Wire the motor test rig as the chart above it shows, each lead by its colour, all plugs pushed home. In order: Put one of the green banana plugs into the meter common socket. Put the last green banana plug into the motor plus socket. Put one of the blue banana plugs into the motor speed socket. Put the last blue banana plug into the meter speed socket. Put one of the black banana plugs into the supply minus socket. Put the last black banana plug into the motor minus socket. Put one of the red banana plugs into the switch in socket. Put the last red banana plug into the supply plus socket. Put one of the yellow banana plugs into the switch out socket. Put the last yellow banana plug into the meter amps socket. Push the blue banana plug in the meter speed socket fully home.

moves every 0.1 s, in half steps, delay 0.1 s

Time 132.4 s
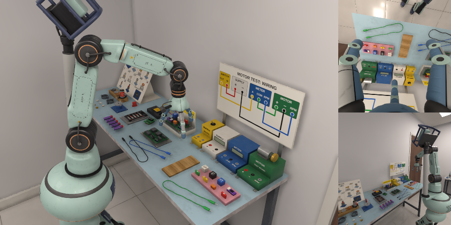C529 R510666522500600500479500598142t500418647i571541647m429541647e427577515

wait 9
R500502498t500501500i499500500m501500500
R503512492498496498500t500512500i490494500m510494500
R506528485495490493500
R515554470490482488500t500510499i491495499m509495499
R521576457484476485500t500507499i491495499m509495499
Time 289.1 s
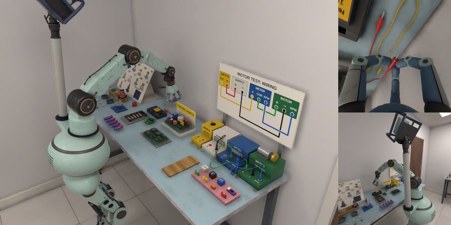C529 R513723707522595520577470556008t500484633i507507631m492507631e443616643

R533414440507500488500
R534412439505500487500
R532412438504502489500
R531412439503502490500
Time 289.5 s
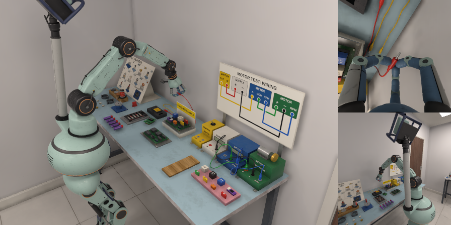C529 R520704694531592525574460554008t500484633i507507631m492507631e438603631

R525408445505502491500
R518404453508502491500
R504394470511502493500
R486390492515502495500
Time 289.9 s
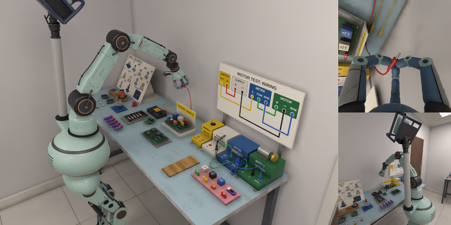C529 R525684683538588529571452551008t500484633i507507631m492507631e431593621

R470388512516502496500
R460390528517502498500
R456394535515502502500
R454396538515502502500
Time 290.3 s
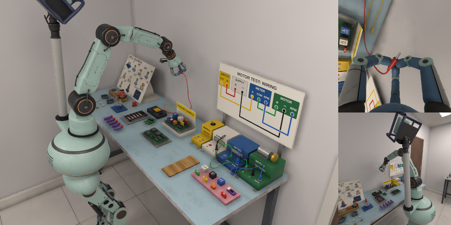C529 R518659686541582539571444543008t500484633i507507631m492507631e420585615

R452400546517500503500
R448404553516500505500
R448410560513502505500
R445416565513502505500
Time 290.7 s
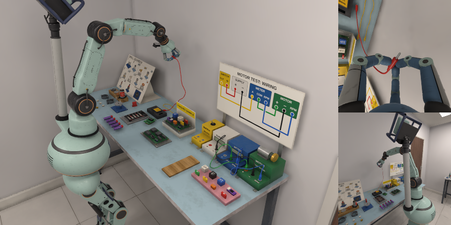C529 R507637697539579548573442536008t500484633i507507631m492507631e413582614

R442418571513502505500
R443420569513500505500
R450422566511500504500
R456422560510500503500
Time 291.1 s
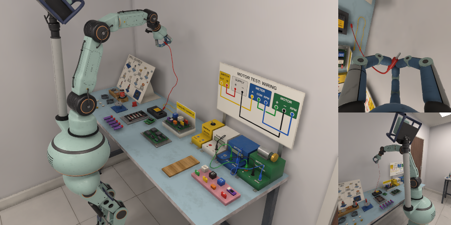C529 R495620712537575554575441530008t500484633i507507631m492507631e411582617

R462422552
R471426541503500502500
R482446527
R491466516
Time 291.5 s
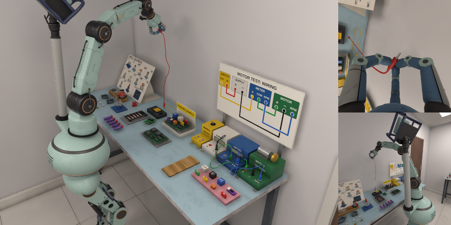C529 R487603722536574557577442527008t500484633i507507631m492507631e412585623

R496484507
R499492502
hold
hold
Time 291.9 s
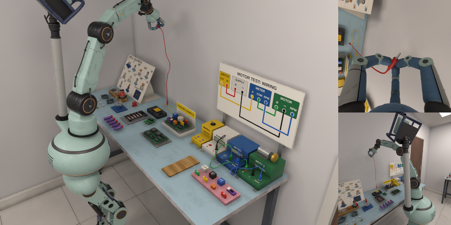C529 R487600723536574557577442527008t500484633i507507631m492507631e413586624

hold
hold
hold
hold
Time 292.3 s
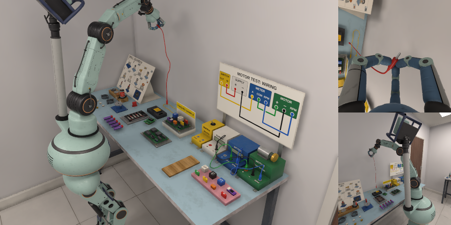C529 R487600723536574557577442527008t500484633i507507631m492507631e413586624

hold
hold
hold
hold
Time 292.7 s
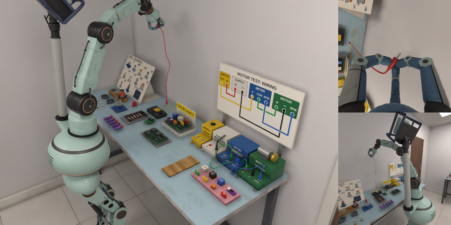C529 R487600723536574557577442527008t500484633i507507631m492507631e413586624

hold
hold
hold
hold
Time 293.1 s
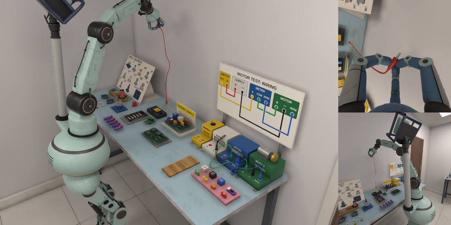C529 R487600723536574557577442527008t500484633i507507631m492507631e413586624

hold
hold
hold
hold
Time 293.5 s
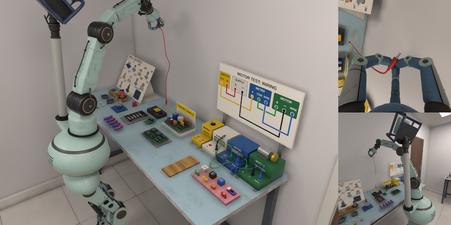C529 R487600723536574557577442527008t500484633i507507631m492507631e413586624

hold
hold
hold
R496498491
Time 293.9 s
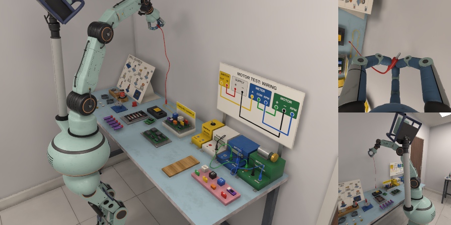C529 R487600723536574557577442527008t500484633i507507631m492507631e413586624

R491494481498502503500
R485484463496506507500
R481482449497510510500
R478480438496510511500
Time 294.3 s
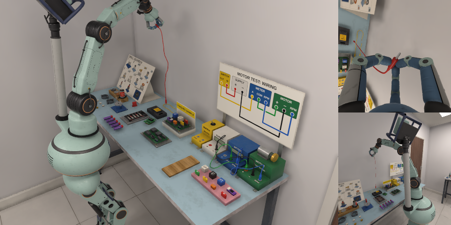C529 R484598716535576554580445525008t500484633i507507631m492507631e410583620

R478482434495510513500
R484486433495510513500
R488490430493512512500
R489494419492514514500
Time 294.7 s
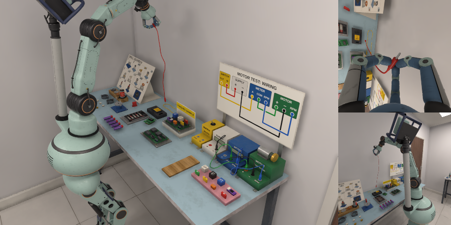C529 R480595701532581549586454520008t500484633i507507631m492507631e406580612

R488492405491516516500
R488492393490518517500
R487490383489520519500
R488492379489522519500
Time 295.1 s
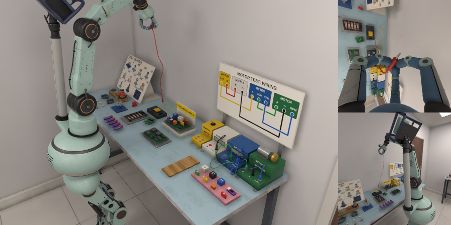C529 R477593678527588540594466510008t500484633i507507631m492507631e400577603

R490496378487522518500
R494500376485522517500
R498504376485522517500
R502508374486524515500
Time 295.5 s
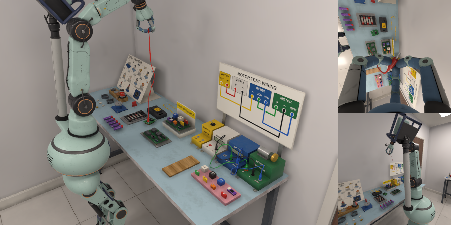C529 R475593651521594528598479497008t500484633i507507631m492507631e394575597

R507512374485524514500
R508512372485524514500
R508514375485524514500
R508514375484524511500
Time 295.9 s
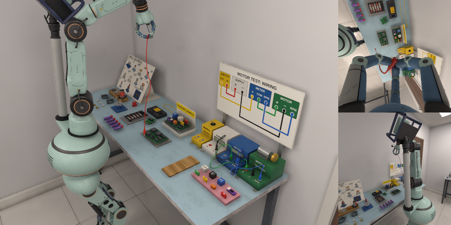C529 R476596624515597517597488481008t500484633i507507631m492507631e391575596

R508514375484522511500
R509512387485520510500
R509512398486520508500
R506510418487516506500
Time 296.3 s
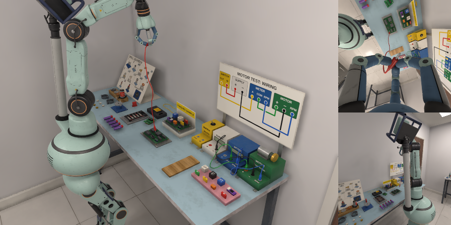C529 R476598599510599506594493467008t500484633i507507631m492507631e393575597

R506508434490512506500
R506506443491510504500
R505506445491510504500
R504506446491510504500
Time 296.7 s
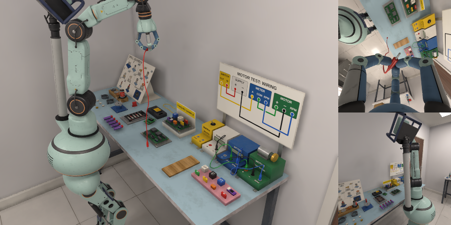C529 R477600585506600499591494460008t500484633i507507631m492507631e396576596

R504506449492510502500
R502504462495508501500
R500504477496504502500
R502516489
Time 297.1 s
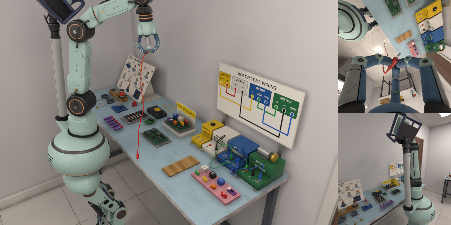C529 R477601577504600495589494455008t500484633i507507631m492507631e398576596

R502534497
R502560501
R508580507
R533584522500494500500
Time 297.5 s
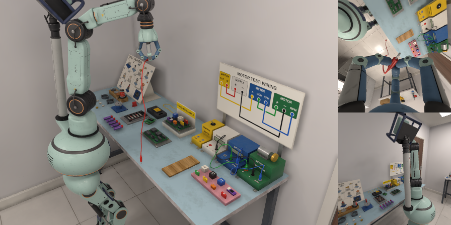C529 R478613577504600494589494455008t500484633i507507631m492507631e394575596

R561578538502488501500
R581574548502486504500
R585568552503484502500
R581570552503482502500
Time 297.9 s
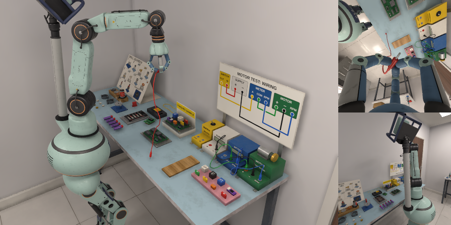C529 R494629586502600496593497464008t500484633i507507631m492507631e406577596

R577574554503482502500
R571580553504484500500
R565586555504482500500
R561590554504476500500
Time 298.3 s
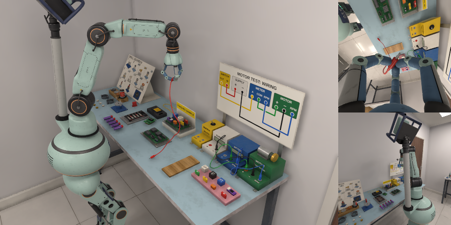C529 R509647598500600498597499476008t500485633i507507631m492507631e422583597

R557592552503466499500
R551594548503448499500
R542596548502430501500
R530594543500418500500
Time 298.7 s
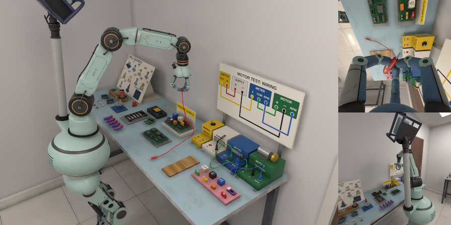C529 R520668609499600500599501514008t500485633i507507631m492507631e435590601

R515588534501414498500
R493590524501412498500
R474590513501412498500
R461586503501414498500
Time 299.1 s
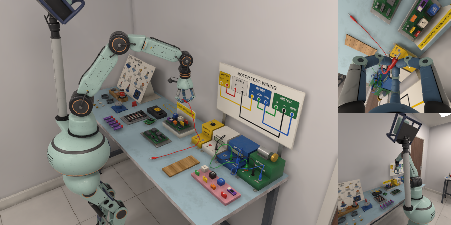C529 R520687614500600500570500571008t500485633i507507631m492507631e439594604

R451582492501414498500
R444578481500412500500
R439574469500412500500
R435568460500414500500
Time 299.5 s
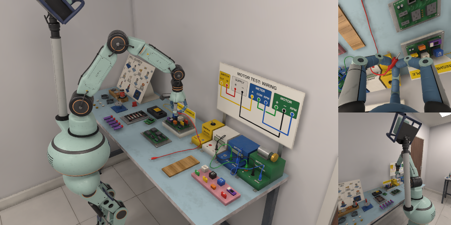C529 R509705611500600500513500599008t500485633i507507631m493507631e437592603

R431566455499414502500
R431566452500426504500
R431570452498442508500
R433570456494464510500
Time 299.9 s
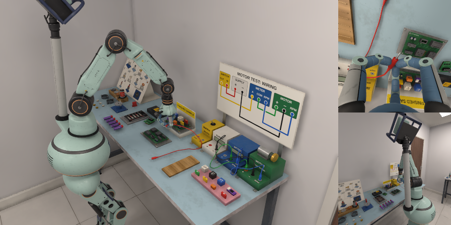C529 R495718602498600500463499593008t500485633i507507631m493507631e437591601

R435568460492482514500
R439568462491494516500
R442566464492498514500
R448560470494500510500
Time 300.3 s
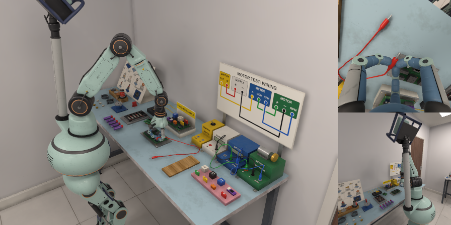C529 R480735592487599493451500587008t500485633i507507631m492507631e444597599

R456556476
R463550480499500502500
R468542484499500502500
R478530490
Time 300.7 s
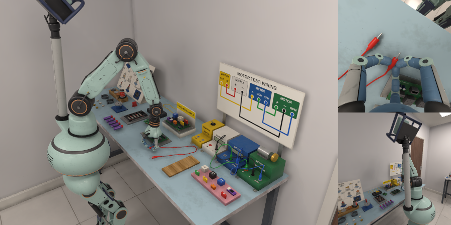C529 R471746587485598492452500588008t500485633i507507631m492507631e450602597

R487520495
R493510496
hold
hold
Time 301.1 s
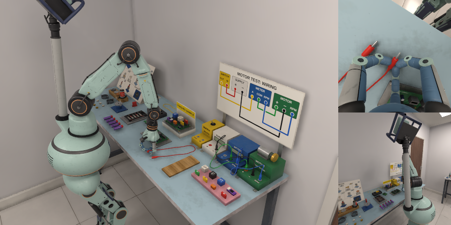C529 R469749586485598492452500588008t500485633i507507631m493507631e452604596

hold
Rt500506496i497496497m502496497
Rt500501498i503499499m497499499
Rt500496499i509502501m492502501
Rt500495500i511503502m490503502
Rt500495500i510503502m490503502
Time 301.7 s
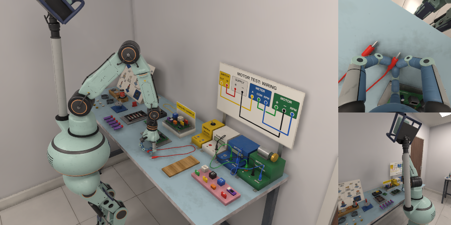C529 R469749586485598492452500588015t500482632i512508631m488508631e452604597

Rt500498500i505502501m495502501
Ri501501500
hold
R500494500
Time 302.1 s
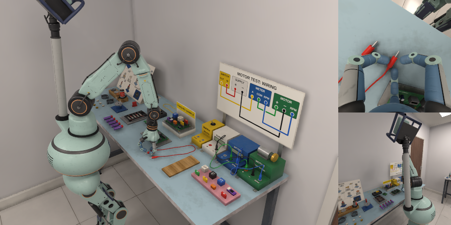C529 R469749586485598492452500588026t500479632i518511633m481510632e452604597

R500484500
R503472502496514502500
R509458508488536505500
R516456512483556506500
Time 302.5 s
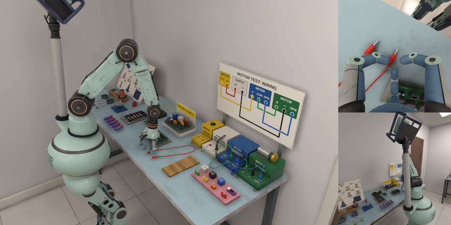C529 R470743587482598490463503593026t500479632i518511633m481510632e448601597

R520468514475572506500
R521482512470580508500
R521490512466580506500
R517496510466580503500
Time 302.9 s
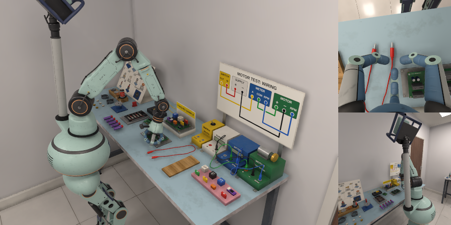C529 R474737590470594483517523596026t500479632i518511633m481510632e450602601

R511504509462578501500
R507510504460574502500
R503516502458572501500
R500516500464560498500
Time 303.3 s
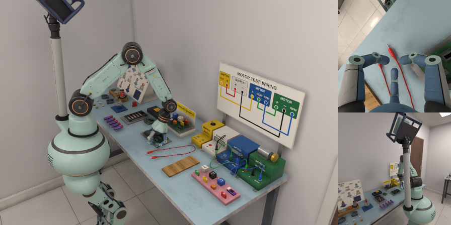C529 R475739591458587477563547561026t500479632i518511633m481510632e456610604

R498514499473542498500
R498508499485524498500
R500504500494510499500
hold
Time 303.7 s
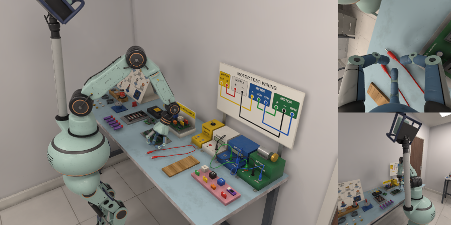C529 R475741590453585475575553540026t500479632i518511633m481510632e459613604

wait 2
R498502499
R496504495
R497508494
R497508494500502500500
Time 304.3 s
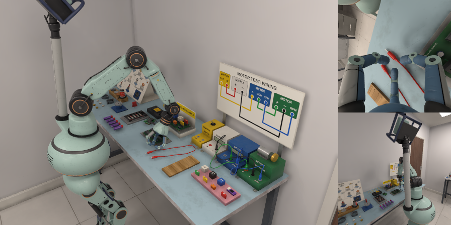C529 R475741590453585475575553540026t500479632i518511633m481510632e459614604

R497508494
R497508494
R497508494
R495506493500502500500
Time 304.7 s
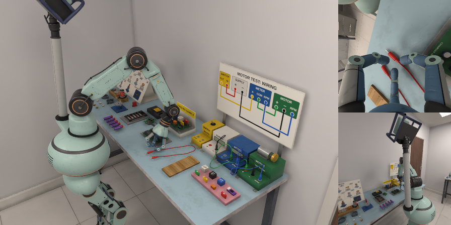C529 R474743589453585475575553540026t500479632i518511633m481510632e460614603

R495506493
R497508494
R496508495
R497508498
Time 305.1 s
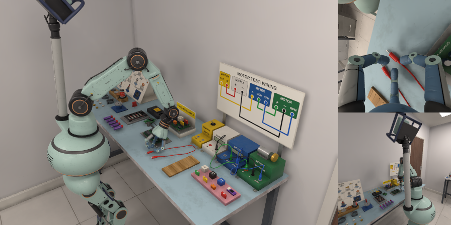C529 R473745587453585475575553539026t500479632i518511633m481510632e461615602

R497508498
R497508498
R497506498
R497506498
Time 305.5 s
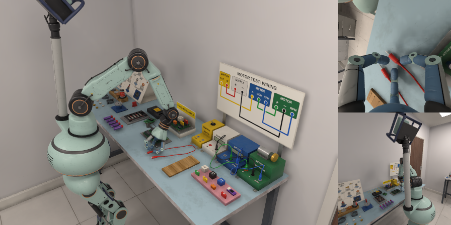C529 R472747587453585475575553539026t500479632i518511633m481510632e461616602

R498508499
R500510500
R500510500
R500508500
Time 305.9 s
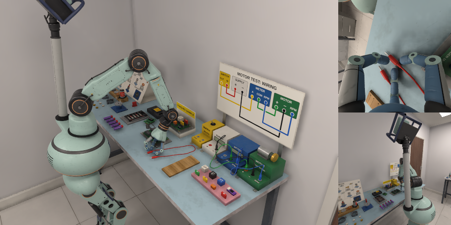C529 R472748586453585475575553539026t500479632i518511633m481510632e462617602

R500500500
Rm501501501
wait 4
Rt500502500i498499500m502499500
R500502500t500505500i496498500m505498500
Rm505498500
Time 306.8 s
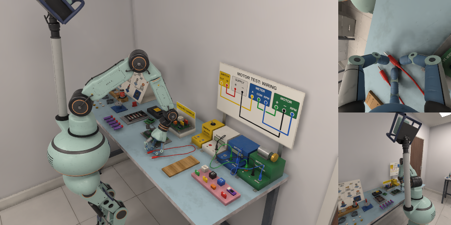C529 R472749586453585475575553539023t500480632i517510632m483510633e462617602

R500504500t500504500i496498500m504498500
Rt500503500i496498500m504497500
Rt500504500i496498500m504498500
Rt500504500i496498500m505498500
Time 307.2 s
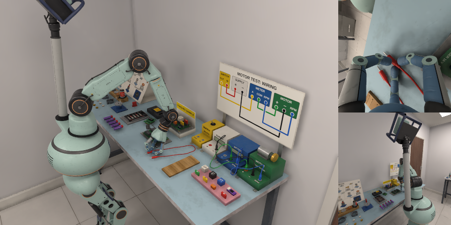C529 R472749586453585475575553539013t500485632i513507632m488506633e462618602

Rt500499500i496498500m500500499
Rt500500499i498499498m503498497
R498504499t500502498i495498496m505497496
R498502499i496499497
